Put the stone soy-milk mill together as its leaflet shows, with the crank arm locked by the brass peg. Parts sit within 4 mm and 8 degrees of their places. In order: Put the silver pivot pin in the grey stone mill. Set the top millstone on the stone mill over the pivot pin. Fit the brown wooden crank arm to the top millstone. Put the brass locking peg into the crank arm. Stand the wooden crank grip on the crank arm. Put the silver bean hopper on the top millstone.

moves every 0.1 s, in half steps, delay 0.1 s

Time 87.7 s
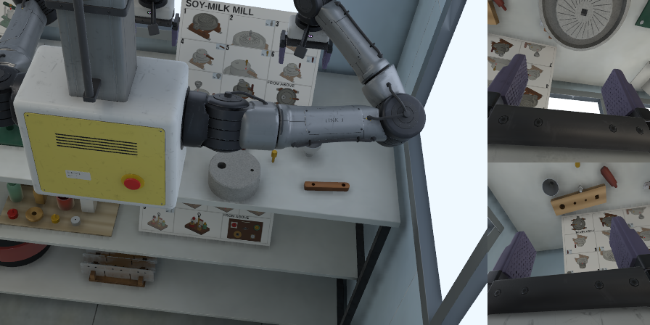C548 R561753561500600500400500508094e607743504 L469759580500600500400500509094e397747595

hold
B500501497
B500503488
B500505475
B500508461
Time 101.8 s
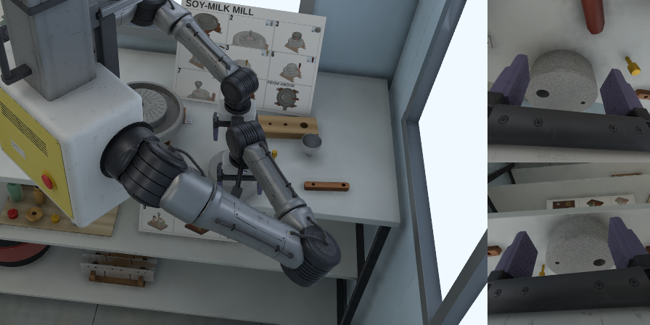C548 R528823516500600500400500496090e563786442 L526823561500600499600500504090e462749604

R500500500 L501502503
hold
hold
R489514509502512501500 L506514496500512500500
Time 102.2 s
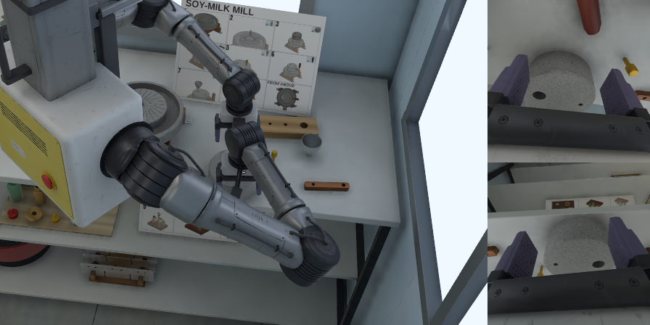C548 R528823516500600500400500495090e563786443 L526823561500600500600500504090e462749604

R477526518502524501500 L511530493500524500500
R475534517500522500500 L507542492500520500500
R486536510500512500500 L502544494500510500500
R496548505 L501548496500504500500
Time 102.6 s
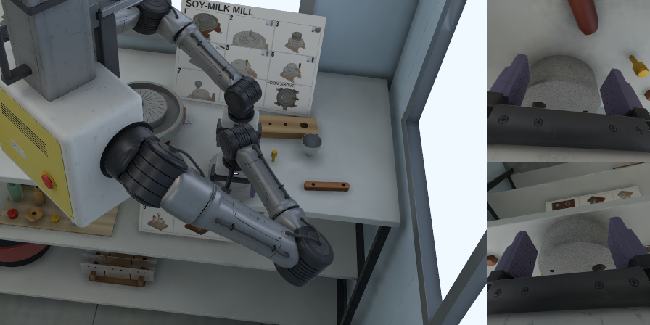C548 R524829519500600500400500508090e560790445 L527829560500600500600500492090e464752602

R501554503 L502550494e506524487
R502548507 L501544492
R500534513 L497532489
R502516520 L497516484
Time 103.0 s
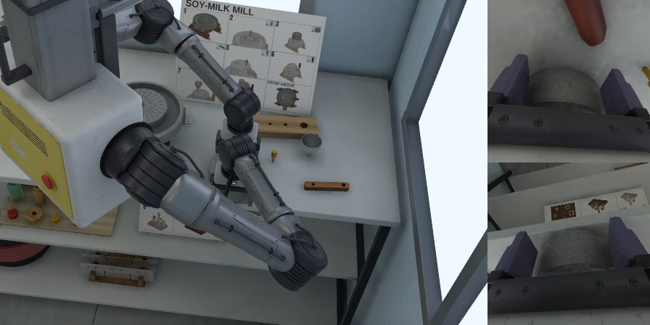C548 R524839520500600500400500509090e558794445 L527839558500600500600500491090e465758599

R502506520 L498504480
R503500522 L499500477
R502498526 L497500472
R501496528 L497498472
R501492528 L497494472
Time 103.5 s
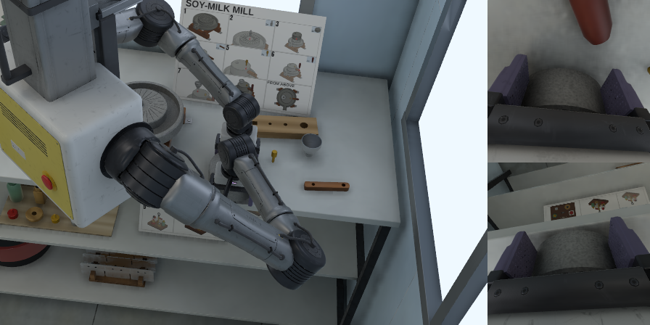C548 R524840521500600500400500509092e557795447 L527840557500600500600500492092e465759599

R502482526 L497484472
R502472526 L497474470
R505462525 L501464471
R509458524 L506462470
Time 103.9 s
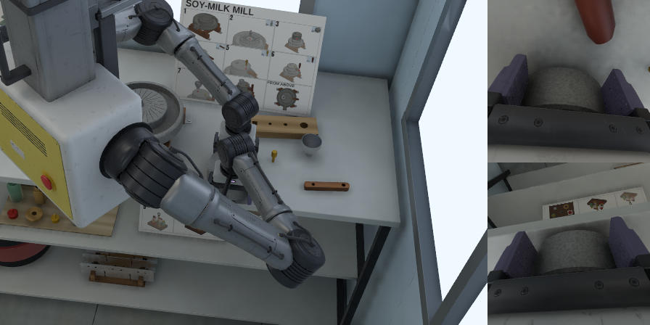C548 R523838522499600500400499508092e557795447 L526838557500600501600500492092e465758599

R509468524 L506470468
hold
hold
R505486523
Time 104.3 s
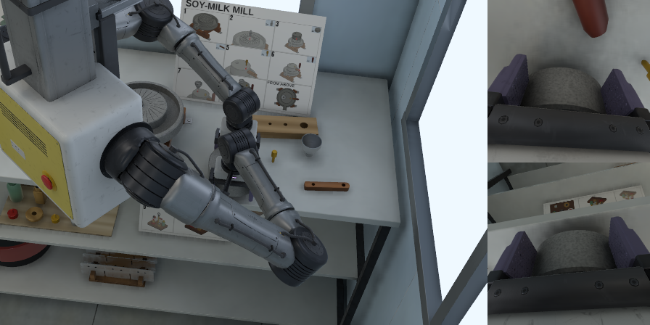C548 R524836522499600500400499508092e558794448 L527835557500600501600500492092e465756600

hold
R506482525 L501486471
R494470532 L491472476
R481452540 L476456484
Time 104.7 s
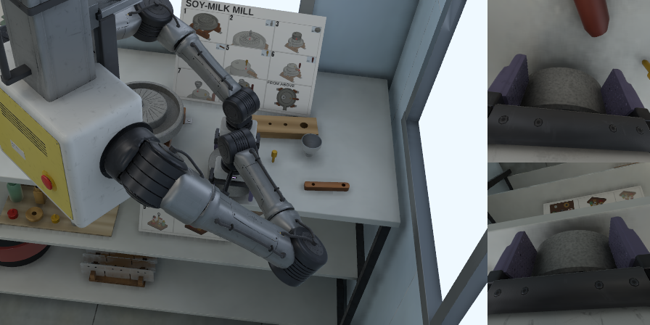C548 R523834522499600499400499508092e558794449 L526834558500600501600500492093e464756601

R467436548e504492571 L463438492
R459424554503500499500e515472589 L454428498498500499500
R457418555e525448603 L452422499
R455416555e529428611 L450420498
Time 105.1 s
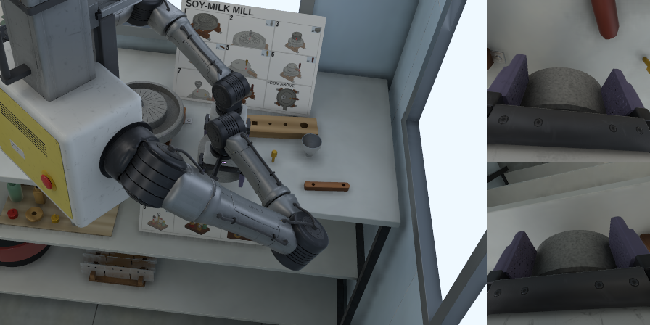C548 R515825526499600500400499508093e559793457 L518824562500600501600500493093e459750607

R453418554501500498500e525416616 L448420500
R450420557e520408618 L445424501
R447428560503498499500e506412618 L441430506499500502500
R442434563e488430614 L436438509e449452528
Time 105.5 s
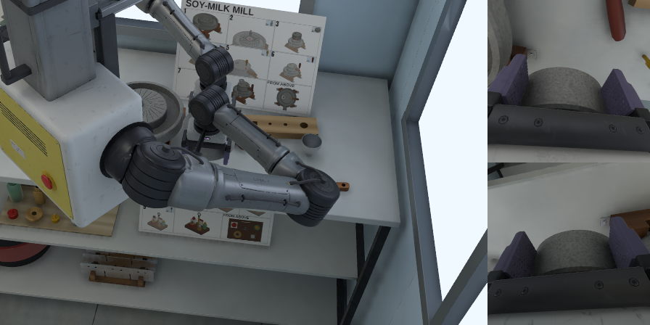C548 R503809534499600500400499507093e565774481 L505809569500600500600500493093e444738618

R435444565e472448613 L429448511499500502500e443458528
R430452567501498498500e463446614 L425456511e434466527
R427458569e456452610 L422462514499498502500e429472525
R429460569503498499500 L424464515e425474524
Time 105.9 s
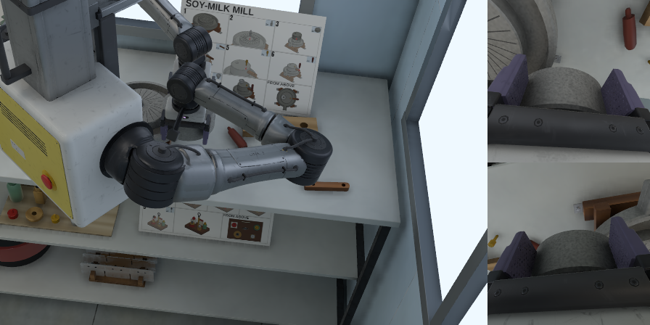C548 R488802542499600499400499506093e558765501 L490802577501600500600499495093e428732625

R428466571503498499500 L424468515e422478521
R426472571e436466593 L421474516499500502500e421484516
R424480572503498499500e435452590 L419482518e415490514
R426484571e432460581 L421486516499498502500e415492510
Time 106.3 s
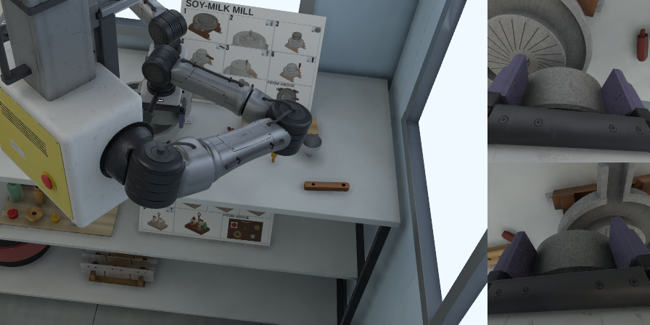C548 R474799550499600500400499505093e550763514 L476798585501600501600499496093e413730628

R437486566501498498500 L431490511e427496504
R507500498500500500500 L507500498500500500500
hold
hold
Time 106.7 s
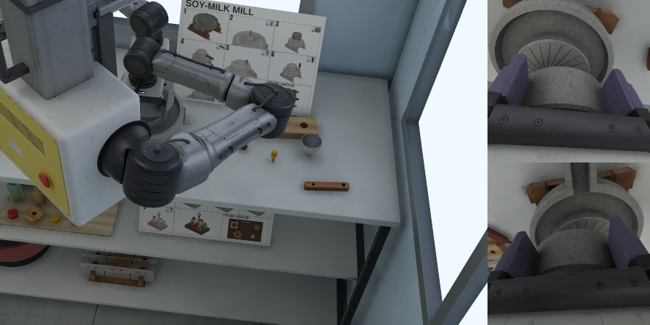C548 R469799552499600500400499505091e544760521 L470799589500600501600500496092e403730630

hold
hold
R495498503 L494498500
hold
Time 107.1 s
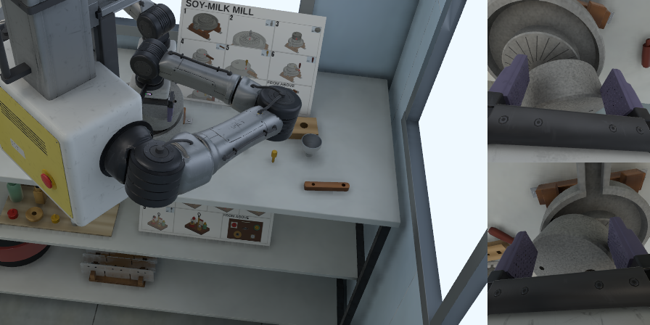C548 R469798553499600500400499504090e544759521 L470798589501600501600499497090e403730629

R502500494
R501502490501500503500 L498502499501502503500
R502506482503500503500 L499504502503502505500
R504510476503502503500 L501506503506502508500
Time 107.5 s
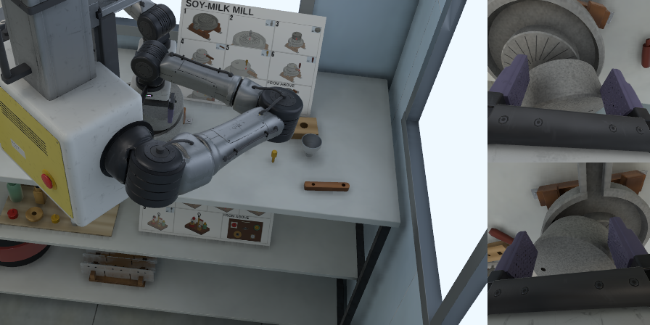C548 R469799552498600500400498504090e545760520 L471798588500600502600500496090e404730629

R504510476504502506500 L503508503508502509500
R504510480504500506500 L504508506509502511500
R502512486506500506500 L503508503510502514500
R500516494508502509500 L504508501510502514500
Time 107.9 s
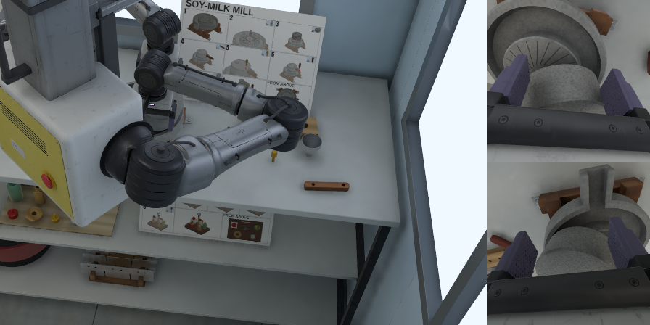C548 R470801547494600504400494505090e549763515 L471800589491599508599509495090e411729629

R498518499509502511500 L503510499512502514500
R498518506509502511500 L502510501512502514500
R496520511511502512500 L503508499510502514500
R496520513513502513500 L502506501509502511500
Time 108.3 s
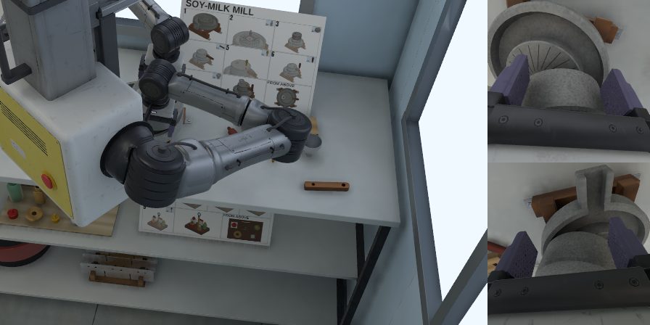C548 R470805548486598511401486506090e551768511 L472802589482597516598519495090e419729627

R494520511513502513500 L501504498507502511500
R495516509511502512500 L501504498506500508500
R497514510507500511500 L500502500504500506500
R498510508506500508500
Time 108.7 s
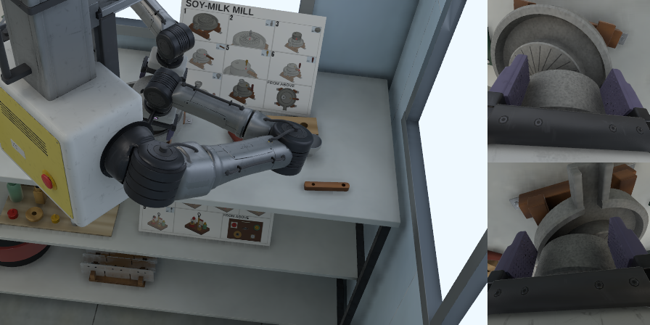C548 R469809550478596519403477505090e552773506 L472803589476595520597526495090e423729626

R498508506505500504500 L500500500
R499504504503502503500
hold
R502500501500500500500
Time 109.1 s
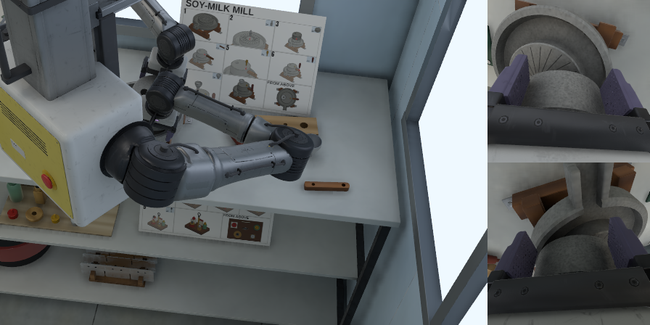C548 R468810551476595521404474505090e552775505 L472803589476595521596526495090e423729626

hold
R500500500500500500504 L500500500500500500504
R498498508 L499498496502502501500
R496498513502502501500 L500498494502504501500
R498496518 L499500489
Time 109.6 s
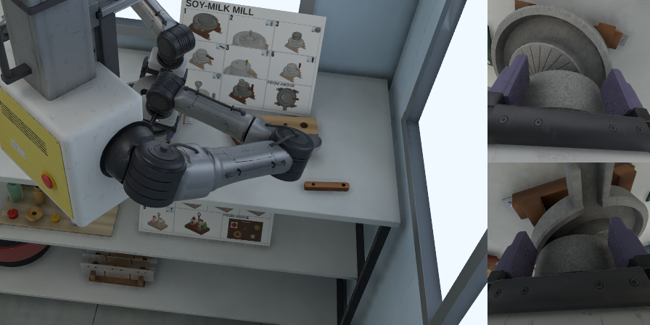C548 R468810552476595521404474505094e552775505 L472803588476595521596526494090e424728626

R501496517500500500496 L498502487500500500496
R501496515500500500500 L499502485500500500500
R502496520 L498504480
R502492520 L497502478
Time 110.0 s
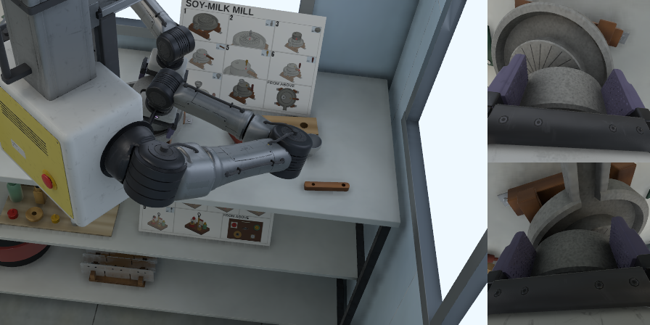C548 R468810553476595521404474505094e551775506 L472803588476595522596526494094e424728626

R502488520 L497498478
R502482520502500501506 L497492478
R503476522 L498486480500500500506
R505474525501500498500 L499484483498500499500
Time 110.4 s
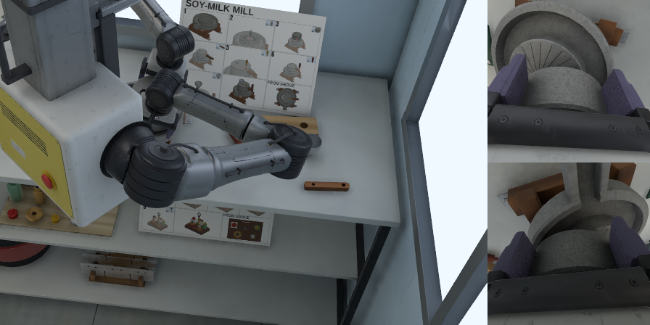C548 R468810553476595521404474505094e551775506 L472803587476595522596526494094e424728626

R504474527499500496500 L499488485497502497500
R503476524496500494500 L497490484494502494500e491490501
R501474523494500492500 L493490483492500493500
R501472523494500492500 L492488485492500491500
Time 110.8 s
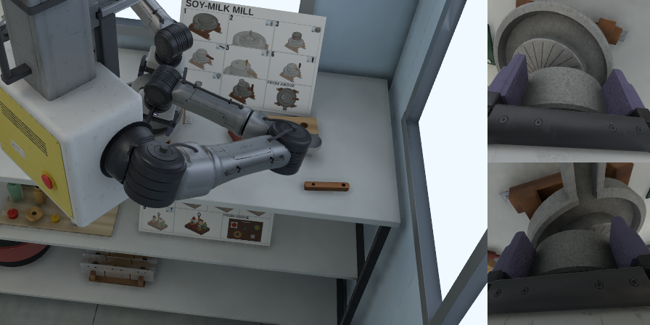C548 R467808553478596519403477506094e551773508 L471801588478595520597523494094e422727626

R500470525493500489500 L494486485490500491500
R498468527491500489500 L492486487489502488500
R494468530490500486500 L487486487487502487500
R488470532490500486500 L482488492485500487500
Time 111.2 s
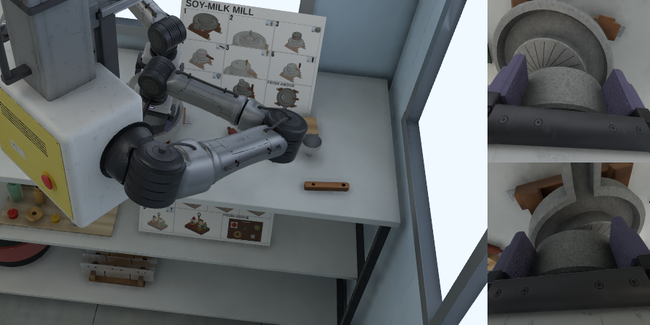C548 R466804553486598512401485507094e546767516 L470799588486598513599515493094e412728628

R482472536489500488500 L477492494487500487500
R480476536491500489500 L475494494487502489500
R480478536493500489500 L477494494489502490500
R484480535494500492500 L480492491492500491500
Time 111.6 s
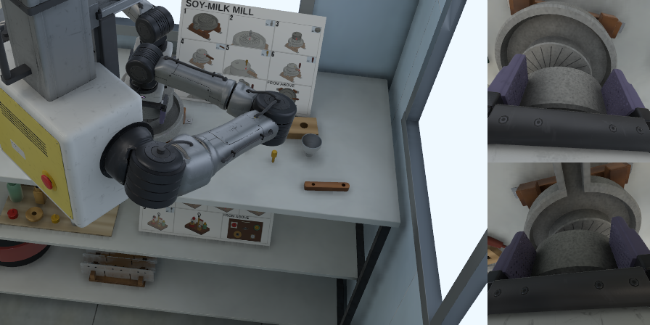C548 R463801555494600505400493507094e541764523 L466799591494600506599506492094e402729629

R487482534496500492500 L482492490494500494500
R492484531496500494500 L487492487496502494500
R495486528497500495500 L492492485495502496500
L495492482
